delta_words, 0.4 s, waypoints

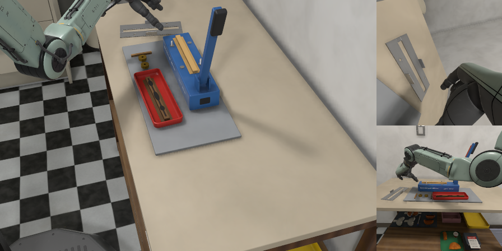R -104 729 1285, 65 76 4, -5 -1 100, 72, tips 19 -6 149, 19 118 150, 8 52 90, -13 48 79. Camera 838, -1 69 72, 100 1 0

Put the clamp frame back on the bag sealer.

R left 46 down 59 away 87 tipaway 1 ccw 4 tipleft 1 open 1t500499500m500500500r500500500
